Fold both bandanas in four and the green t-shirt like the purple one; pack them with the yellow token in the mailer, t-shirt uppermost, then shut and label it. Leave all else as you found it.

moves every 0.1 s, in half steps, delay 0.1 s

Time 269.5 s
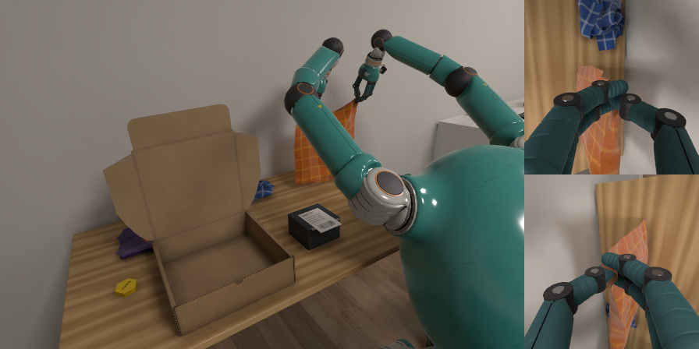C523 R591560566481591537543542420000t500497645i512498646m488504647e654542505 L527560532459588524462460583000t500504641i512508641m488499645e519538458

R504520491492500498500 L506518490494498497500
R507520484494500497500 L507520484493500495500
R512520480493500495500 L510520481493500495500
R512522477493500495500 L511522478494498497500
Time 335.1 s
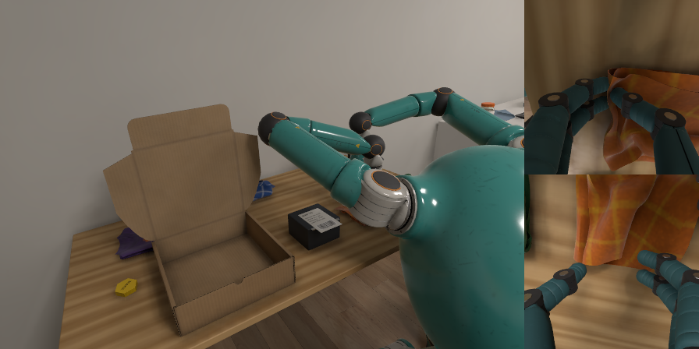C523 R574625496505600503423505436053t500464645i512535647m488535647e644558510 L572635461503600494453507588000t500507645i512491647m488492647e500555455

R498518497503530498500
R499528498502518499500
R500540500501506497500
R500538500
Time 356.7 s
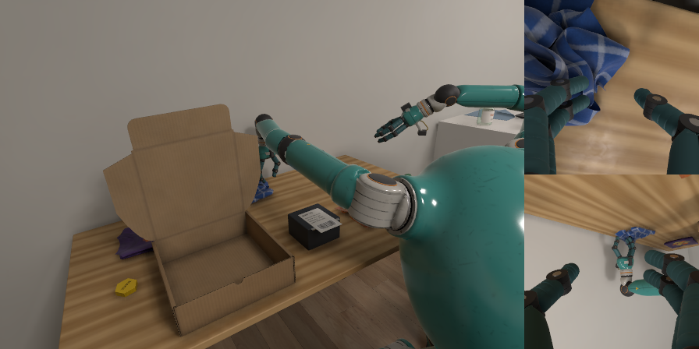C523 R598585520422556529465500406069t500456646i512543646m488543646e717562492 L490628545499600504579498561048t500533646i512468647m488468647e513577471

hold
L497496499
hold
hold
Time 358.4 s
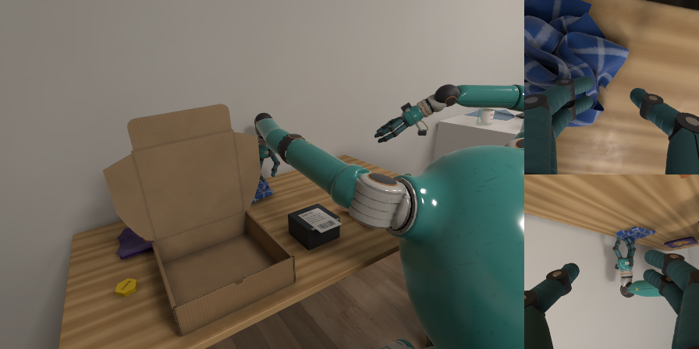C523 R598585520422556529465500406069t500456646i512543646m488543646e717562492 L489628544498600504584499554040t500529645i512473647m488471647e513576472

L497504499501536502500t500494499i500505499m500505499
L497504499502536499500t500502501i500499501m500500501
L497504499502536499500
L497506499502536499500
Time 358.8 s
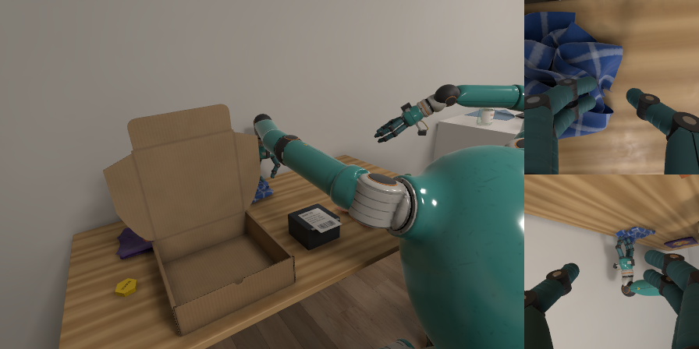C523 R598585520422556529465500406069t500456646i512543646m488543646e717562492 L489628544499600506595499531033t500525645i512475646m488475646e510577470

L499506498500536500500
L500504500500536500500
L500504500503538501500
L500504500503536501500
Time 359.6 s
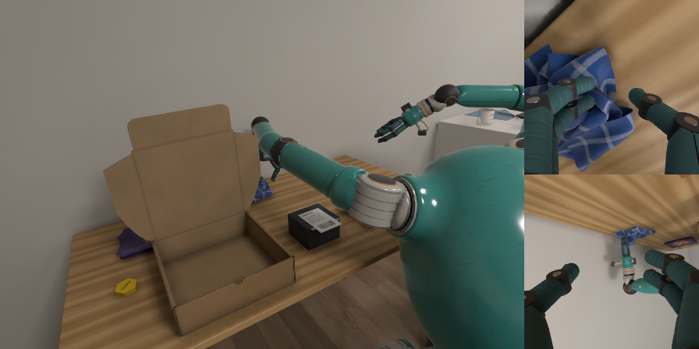C523 R598585520422556529465500406069t500456646i512543646m488543646e717562492 L488630544503600508597499477036t500527645i512474647m488474647e508578468

L497502499503528501500
L500502500501520502500
L500502500500512500500
hold
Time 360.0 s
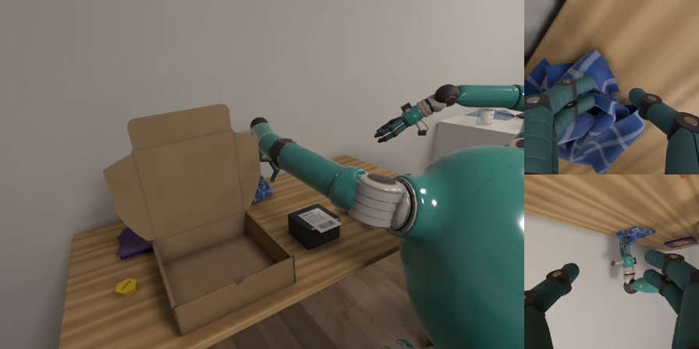C523 R598585520422556529465500406069t500456646i512543646m488543646e717562492 L488631544503600508591500459036t500527645i512474647m488474647e507578468

L500500500
hold
hold
L500504500
L500508500
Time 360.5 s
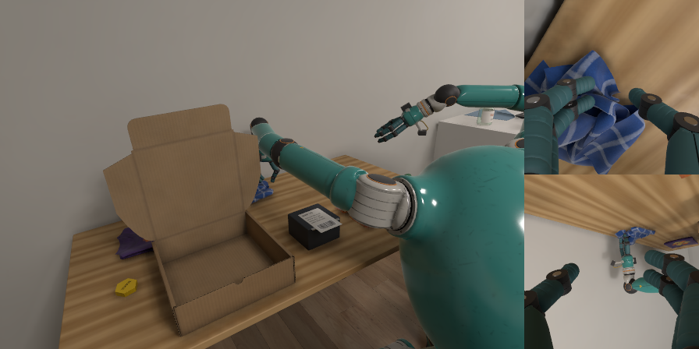C523 R598585520422556529465500406069t500456646i512543646m488543646e717562492 L488631544504600508591500458036t500527645i512474647m488474647e507578468

L501512502
L501514502
L501516502499502503500
L501516502
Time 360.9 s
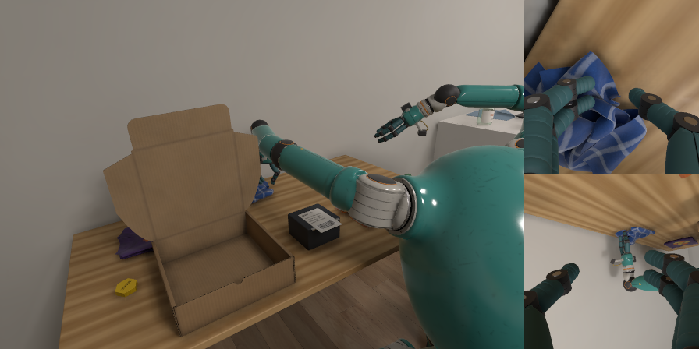C523 R598585520422556529465500406069t500456646i512543646m488543646e717562492 L488634544504600508591500458036t500527645i512474647m488474647e507580468

L504514503
L501512502
hold
hold
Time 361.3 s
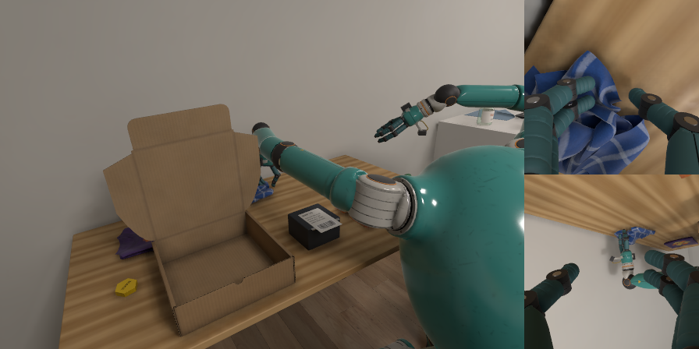C523 R598585520422556529465500406069t500456646i512543646m488543646e717562492 L488636545503600508590501457036t500527645i512474647m488474647e508581469

hold
L500504500
L500508500m500500499
L500512500
L501514502
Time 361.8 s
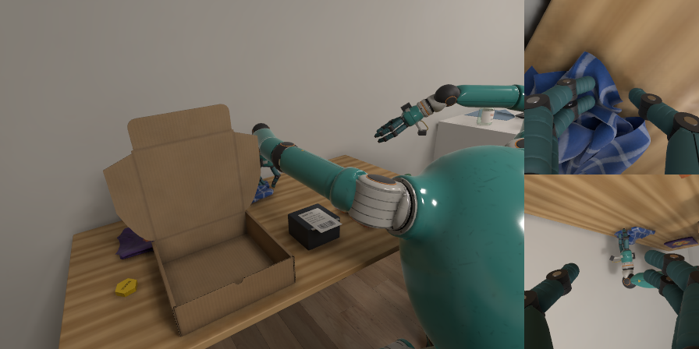C523 R598585520422556529465500406069t500456646i512543646m488543646e717562492 L488637545503600508590501457036t500527645i512474647m488474647e508582469

L501514502m500499500
Li500499500
hold
L500510500i500499500m500499501
hold
Li500499500m500498501
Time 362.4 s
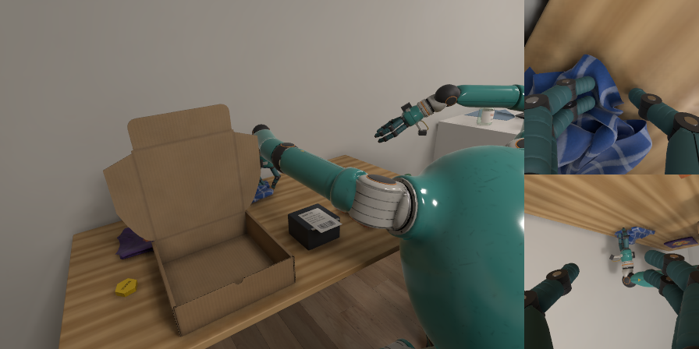C523 R598585520422556529465500406069t500456646i512543646m488543646e717562492 L488638545503600508591501458036t500527645i512474646m488474646e508582469

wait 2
L500508500t500496500i500504500m500503501
L498508501
Lt500495500
Lt500495500i500504500m500504500
L498510501i500504500
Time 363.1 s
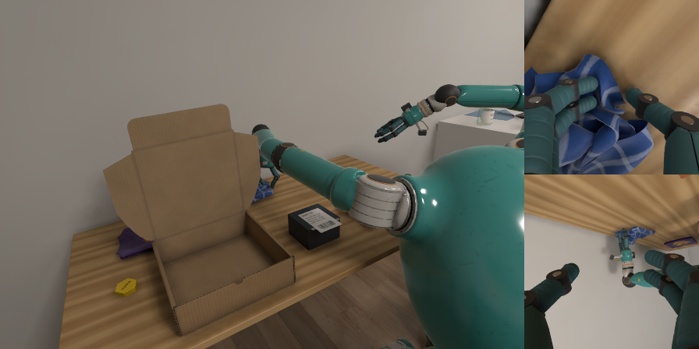C523 R598585520422556529465500406069t500456646i512543646m488543646e717562492 L488638545502600508591501458029t500523645i512478646m488476646e508582469

Lt500495500i500504500m500504500
L498508501i500504500
Lt500495500i500504500m500503500
L497508502t500495500i500504501m500503501
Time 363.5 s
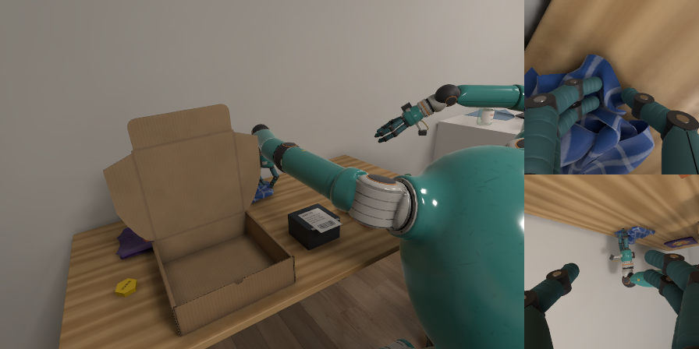C523 R598585520422556529465500406069t500456646i512543646m488543646e717562492 L488638545503600508590501457021t500519645i512482646m488479646e509582470

Lt500495500i500504500m500503501
L497510502t500495500i500505500m500504501
Lt500495500i500505500m500504501
L498508501t500495500i500505500m500504500
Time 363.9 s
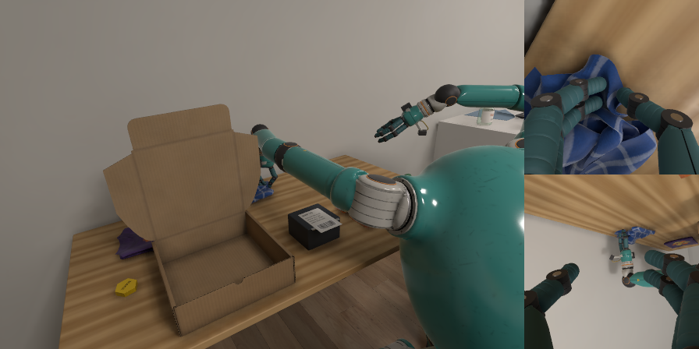C523 R598585520422556529465500406069t500456646i512543646m488543646e717562492 L487638545503600508590501457011t500514645i512487647m488483646e510582470

L498510501t500495500i500505500m500504500
Lt500495500i500505500m500504500
Lt500495500i500505500m500504501
L498508501t500495500i500505500m500504501
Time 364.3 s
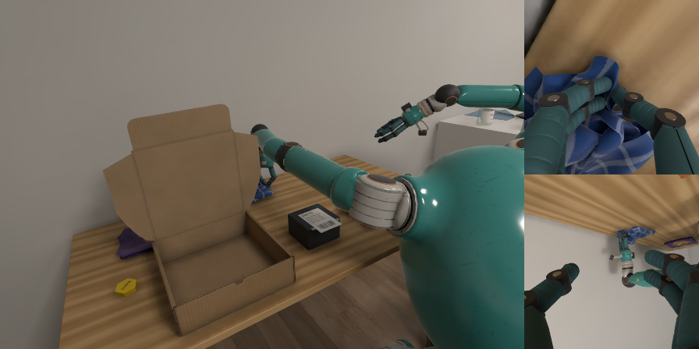C523 R598585520422556529465500406069t500456646i512543646m488543646e717562492 L487638545503600508590501457002t500508646i512492647m488487646e511583471

Lt500494499i500506499m500505500
Lt500495499i500507499m500506500
Lt500497499m500507500
Lt500491496i500507497m500506498
L500512500t500479490i500516492m500514494
Lt500470482i500523487m500521489
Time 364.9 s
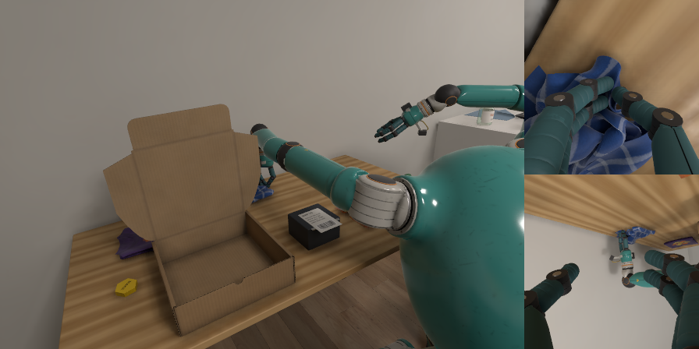C523 R598585520422556529465500406069t500456646i512543646m488543646e717562492 L487638546503600508590501457000t500509647i512494648m488490647e512582471

L500508500t500468480i500526486m500523488
L500500500498500501500
L501486502497498502500i500526486
L505470502497498504500i500524486
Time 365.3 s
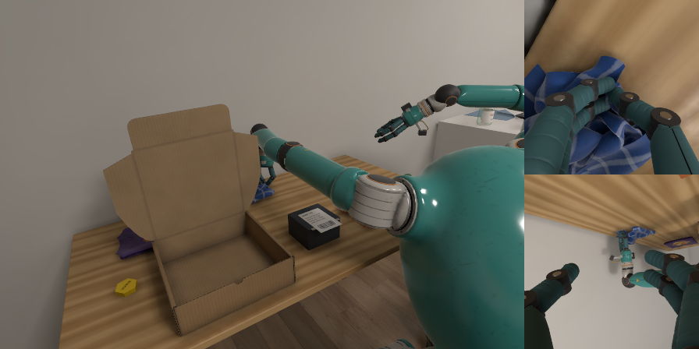C523 R598585520422556529465500406069t500456646i512543646m488543646e717562492 L487637545503600507591501457000t500505645i512495648m488493646e512582471

L510458501497500506500e534480516
L510456501497502506500e537478516
L519460505497504506500e517478506
L519460505498504508500e503478498
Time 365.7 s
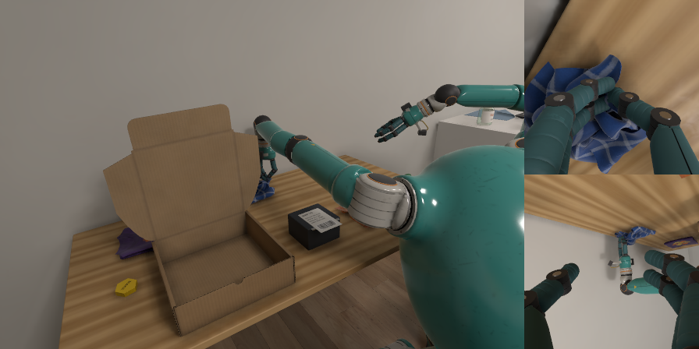C523 R598585520422556529465500406069t500456646i512543646m488543646e717562492 L489629546499600505590503457000t500504645i512495647m488493646e519579475

L524464505497504506500e507478501
L531464506497504506500e513478502
L531470506498504505500
L524480507497502504500
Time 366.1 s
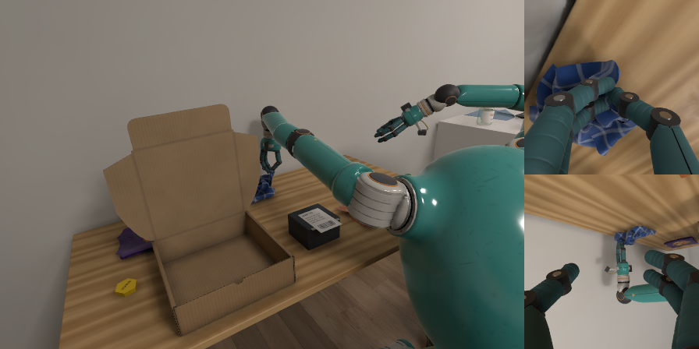C523 R598585520422556529465500406069t500456646i512543646m488543646e717562492 L495621547494600504589507454000t500504645i512495647m488493646e520574474

L513488502499500503500e514494504
hold
hold
L500502500
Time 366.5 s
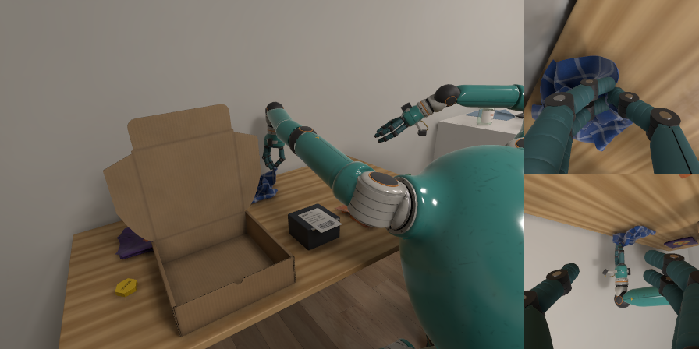C523 R598585520422556529465500406069t500456646i512543646m488543646e717562492 L497619547492600503588508454000t500504645i512495647m488493646e522572475

hold
hold
hold
L502498499
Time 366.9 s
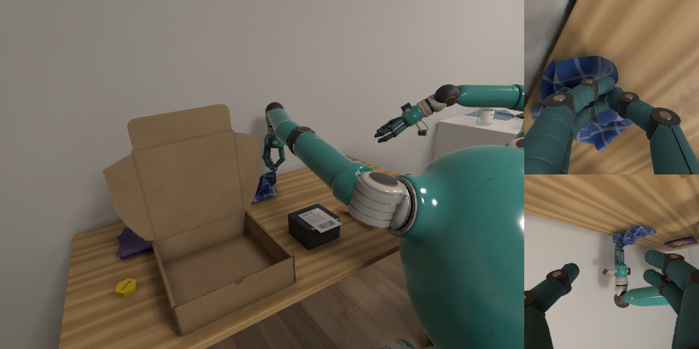C523 R598585520422556529465500406069t500456646i512543646m488543646e717562492 L497619548492600503588508454000t500504645i512495647m488493646e521572475

L504494500500502500500
L507488501503502501500
L512482498504502503500
L516476496505504504500
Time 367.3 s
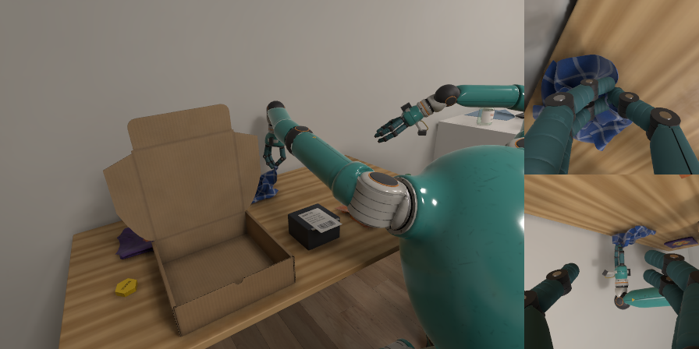C523 R598585520422556529465500406069t500456646i512543646m488543646e717562492 L498617548492600504588510453000t500504645i512495647m488493646e519571473

L520470496505504504500
L525462495506504503500
L527456494506506503500
L530452492507508505500
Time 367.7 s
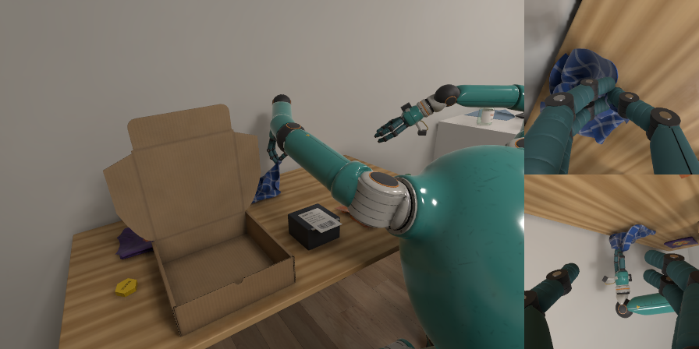C523 R598585520422556529465500406069t500456646i512543646m488543646e717562492 L503610547488599509586514450000t500504645i512495647m488493646e512567469

L532448491508508507500e486464478
L531444490508506507500
L530446488508506507500
L529446486508508507500
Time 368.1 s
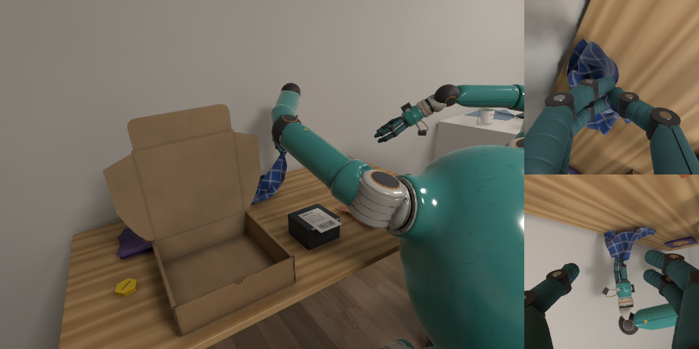C523 R598585520422556529465500406069t500456646i512543646m488543646e717562492 L509599545484598515582522447000t500504645i512496647m488493646e509560465

L528446484510508506500
L529444486509506504500
L527446487507506505500
L528446484508508507500
